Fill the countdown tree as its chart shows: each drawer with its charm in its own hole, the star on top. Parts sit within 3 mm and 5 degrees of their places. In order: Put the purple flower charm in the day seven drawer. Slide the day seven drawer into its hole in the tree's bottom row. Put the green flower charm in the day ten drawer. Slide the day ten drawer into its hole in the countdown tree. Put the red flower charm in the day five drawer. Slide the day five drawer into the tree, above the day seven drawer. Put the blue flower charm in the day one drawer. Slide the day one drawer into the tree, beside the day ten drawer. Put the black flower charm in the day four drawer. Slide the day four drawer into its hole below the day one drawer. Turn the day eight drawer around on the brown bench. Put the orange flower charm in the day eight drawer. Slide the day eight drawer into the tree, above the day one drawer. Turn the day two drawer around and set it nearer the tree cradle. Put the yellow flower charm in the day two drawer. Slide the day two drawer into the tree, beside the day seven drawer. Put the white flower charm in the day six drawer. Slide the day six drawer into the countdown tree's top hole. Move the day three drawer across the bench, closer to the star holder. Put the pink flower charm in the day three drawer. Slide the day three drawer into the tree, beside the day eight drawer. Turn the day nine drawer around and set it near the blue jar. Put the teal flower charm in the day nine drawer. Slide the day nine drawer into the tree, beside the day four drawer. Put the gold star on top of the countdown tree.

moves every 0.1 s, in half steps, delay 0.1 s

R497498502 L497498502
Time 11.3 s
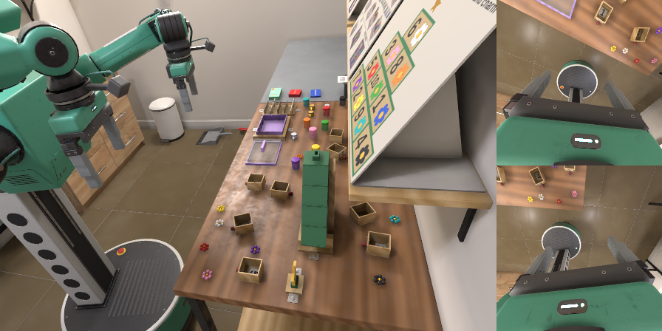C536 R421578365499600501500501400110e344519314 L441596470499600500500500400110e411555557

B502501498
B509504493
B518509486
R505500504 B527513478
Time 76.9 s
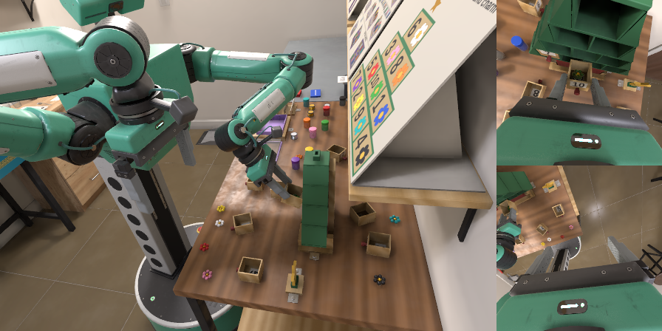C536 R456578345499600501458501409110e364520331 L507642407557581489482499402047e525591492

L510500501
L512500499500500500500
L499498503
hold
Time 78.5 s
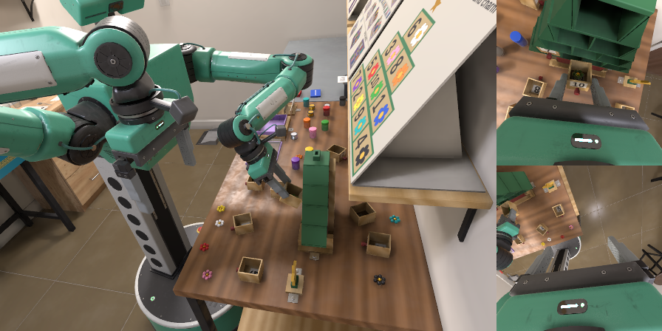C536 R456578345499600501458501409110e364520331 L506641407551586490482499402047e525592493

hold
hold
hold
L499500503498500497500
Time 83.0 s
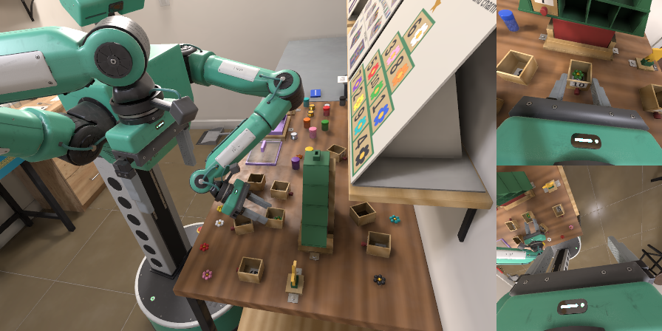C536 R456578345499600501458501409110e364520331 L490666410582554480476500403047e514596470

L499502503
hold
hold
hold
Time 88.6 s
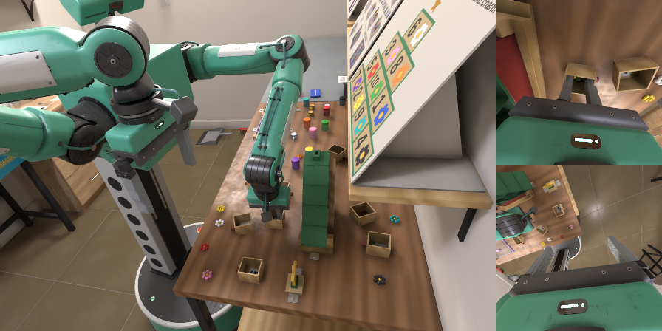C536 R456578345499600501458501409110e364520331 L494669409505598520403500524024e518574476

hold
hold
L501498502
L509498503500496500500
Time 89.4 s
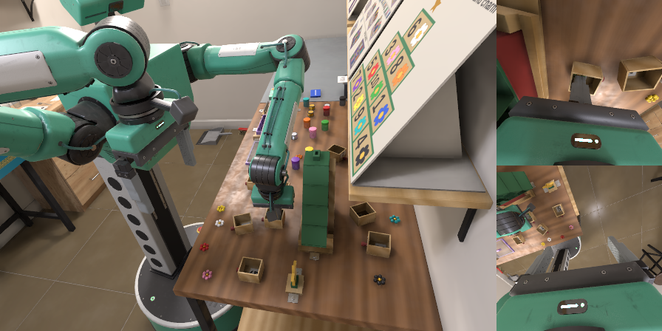C536 R456578345499600501458501409110e364520331 L497669409505598521402500522000e519574478

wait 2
L499502503
L499504503
L499504503
L501502502
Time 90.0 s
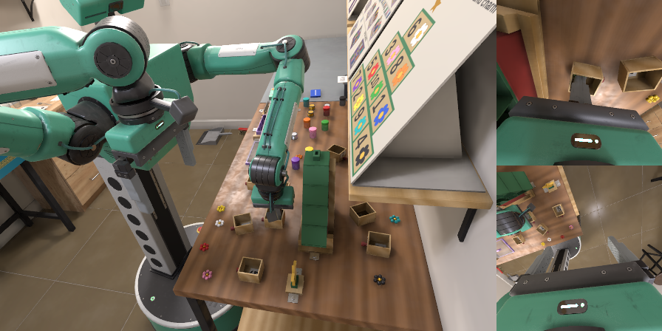C536 R456578345499600501458501409110e364520331 L497670409505598521402500522000e519575478

L499498503
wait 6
L498500501
hold
hold
hold
L497500502
L494500502498502501500
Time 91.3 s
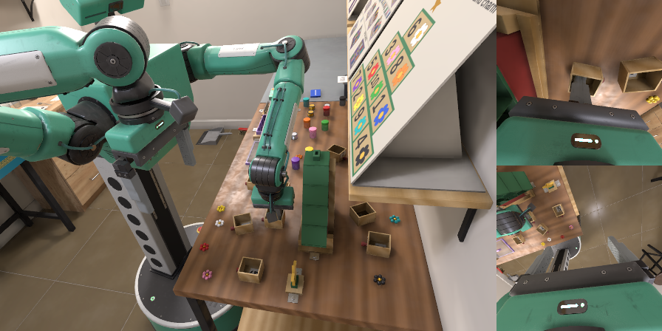C536 R456578345499600501458501409110e364520331 L497670409505598521402500522000e519575478

L494500502498504501500
L494500502500504500500
L492500503500504500500
L492500503500504500500
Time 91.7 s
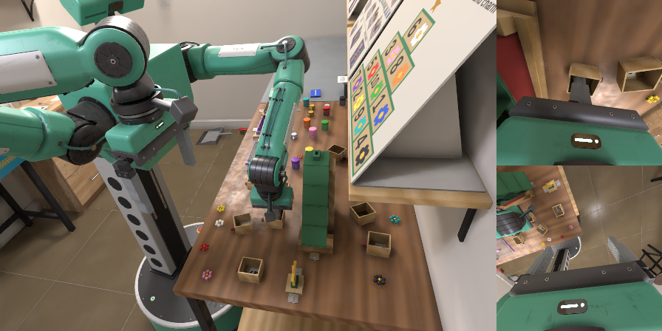C536 R456578345499600501458501409110e364520331 L496670409505598520403500523000e519575477

L494500502500504500500
L494500502500504500500
hold
hold
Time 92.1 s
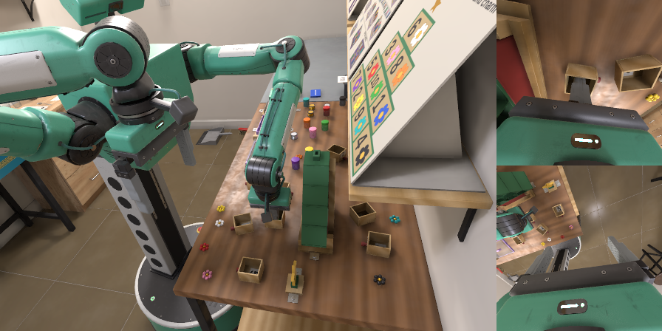C536 R456578345499600501458501409110e364520331 L495670409506598520404500527000e519575477

hold
L498496504
L498492504
hold
L500496500500496500500
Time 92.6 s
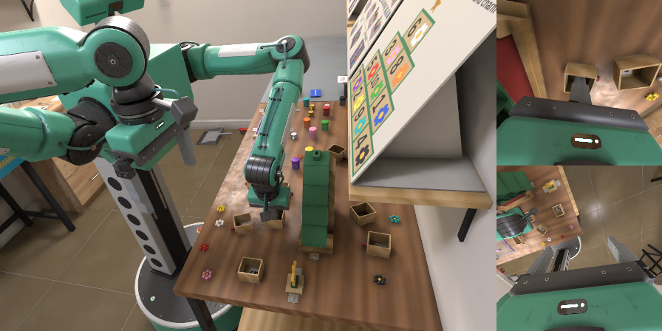C536 R456578345499600501458501409110e364520331 L494669409506598520404500527000e519574477

hold
L499498503500496500524
L499498503
hold
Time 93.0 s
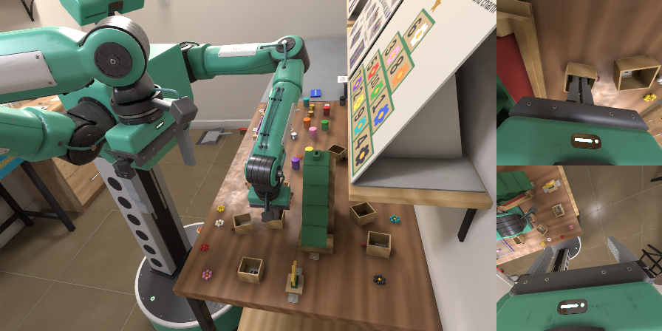C536 R456578345499600501458501409110e364520331 L494669409505598520403500524014e519574477

hold
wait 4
L499480503
L498464501
L498460501496492501500
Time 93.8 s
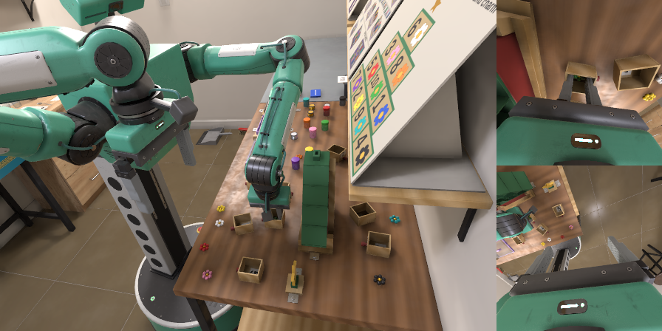C536 R456578345499600501458501409110e364520331 L494669409505598520403500524024e519574477

L497468502491482501540
L492478503484466501540e512486528
L488488501475450502530e515490538
L487494499471442500500e515496538
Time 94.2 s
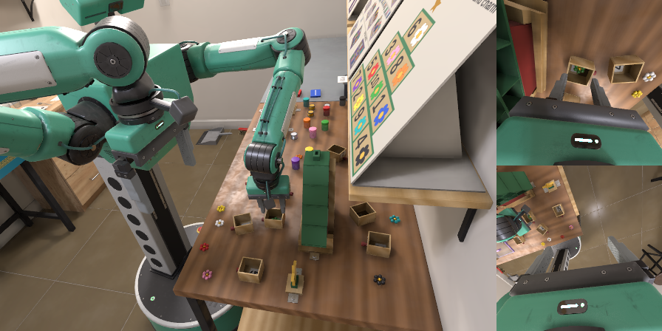C536 R456578345499600501458501409110e364520331 L494661409502599514400501510058e521570482

L487494499470438498500e514492539
L488494501470436494500
L491494501472438490500
L491494501474438486500
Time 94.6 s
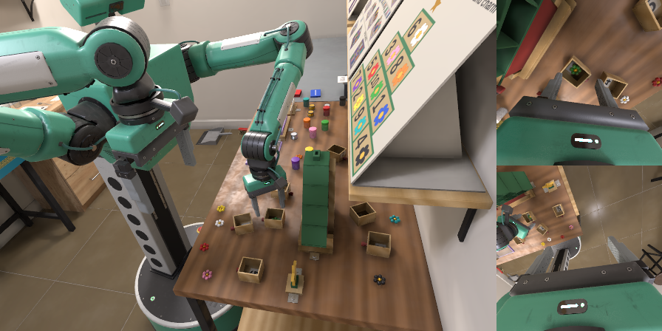C536 R456578345499600501458501409110e364520331 L491660408503600493407501464066e523567490

L494494502475436483500
L495494503477436479500
L496494505480438477500e486494464
L496494508483438478500
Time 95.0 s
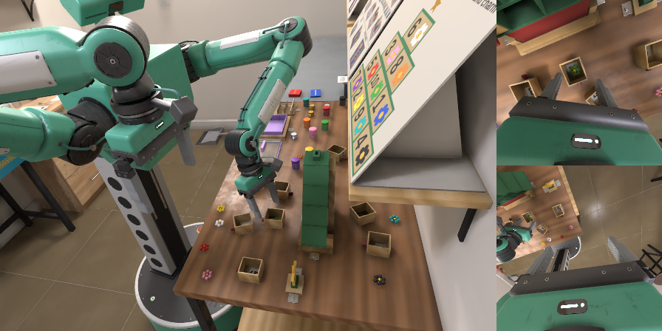C536 R456578345499600501458501409110e364520331 L490659408523595481434501425066e523565489

L497494509487442477500
L498496508489456481500
L501496504494472487500e486504468
L501498504498486494500
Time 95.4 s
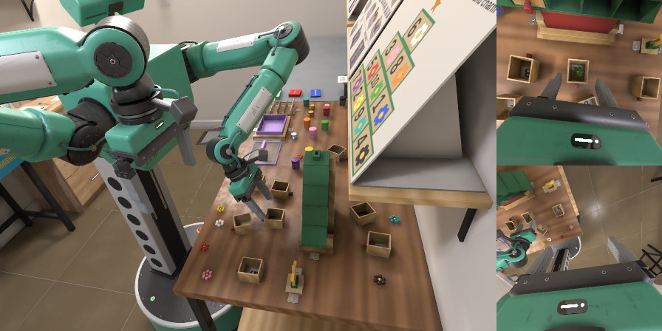C536 R456578345499600501458501409110e364520331 L490658409546588486470500405066e519566479

hold
hold
hold
hold
L499508503
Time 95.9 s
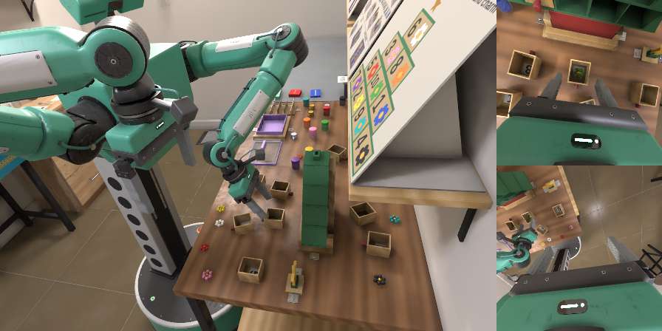C536 R456578345499600501458501409110e364519331 L490658409549586488476500403066e518566477

L499522503
L499536503
L499542503e499526491
L501534504e496520491
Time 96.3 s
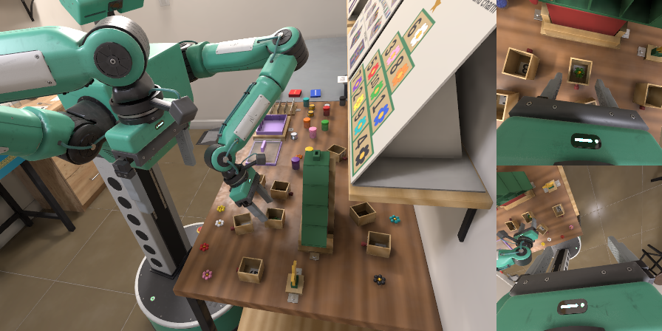C536 R456578345499600501458501409110e364519331 L490662409549586488476500403066e518570476

L499522503
L499510503
hold
hold
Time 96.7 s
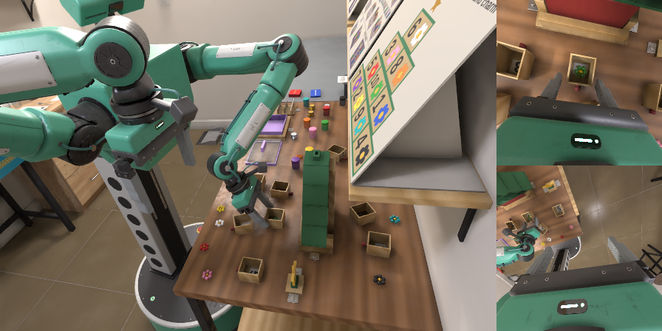C536 R456578345499600501458501409110e364520331 L490669410549587488476500403066e517573474

L498498501500500500460
L498498501500500500460
L498498501500500500460
L499498503500500500490
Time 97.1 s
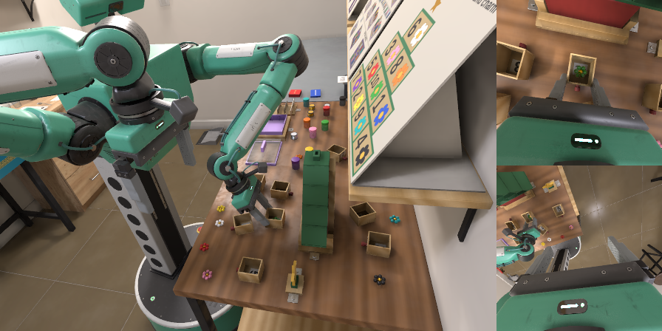C536 R456578345499600501458501409110e364520331 L490669410549587488476500403047e517573474

L499496503500500500490
L499482503500500500490
L503462501
L521434498498500497500e502452518
L541410497496500491500
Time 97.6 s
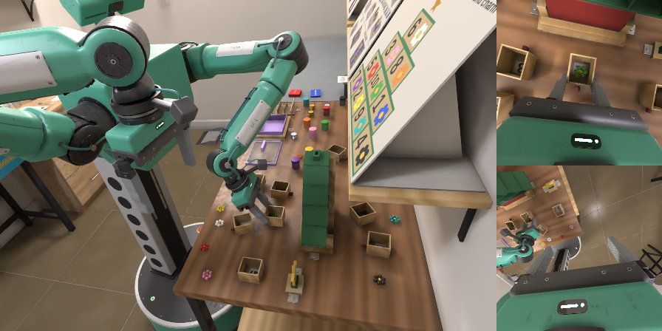C536 R456578345499600501458501409110e364520331 L490666410549587488476501403047e518570475

L552400495497500488500
L552406495498498489500
L540430495499498491500e498454523
L529454497498500494500e497470514
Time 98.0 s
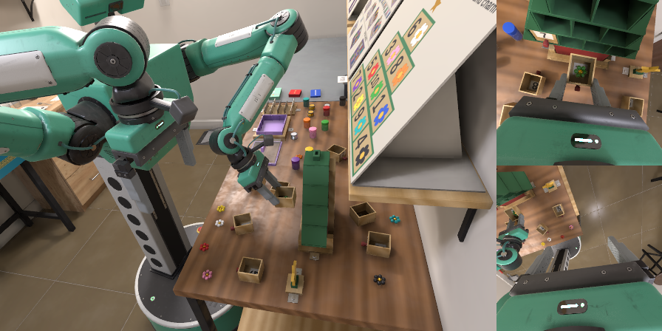C536 R456578345499600501458501409110e364520331 L499647408554583487476500403047e518557483

L513476498e497484507
L503490501499500498500e498496501
hold
L498500504
